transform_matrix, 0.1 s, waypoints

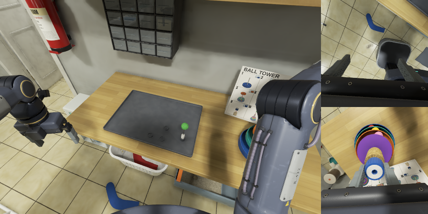R 429 -527 295, 0 0 -100, 67 75 0, 41. L 327 353 250, 0 0 -100, 9 -100 0, 110. Base. Head 0 45. Camera 53 0 690, 71 0 -71, 0 -100 0
right matrix: -0.746 0.665 -0.004 0.429 0.665 0.746 0.001 -0.527 0.003 -0.002 -1.000 0.295; gripper: 0.041
left matrix: 0.996 0.094 -0.003 0.327 0.094 -0.996 -0.003 0.353 -0.003 0.003 -1.000 0.250; gripper: 0.110
base: 0.000 0.000 0.000
head: -0.004 0.784

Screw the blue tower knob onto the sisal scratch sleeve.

right matrix: -0.757 0.654 -0.003 0.429 0.654 0.757 0.000 -0.527 0.002 -0.002 -1.000 0.296; gripper: 0.051
left matrix: 0.997 0.079 -0.003 0.327 0.079 -0.997 -0.003 0.353 -0.003 0.002 -1.000 0.250
head: 0.011 0.784
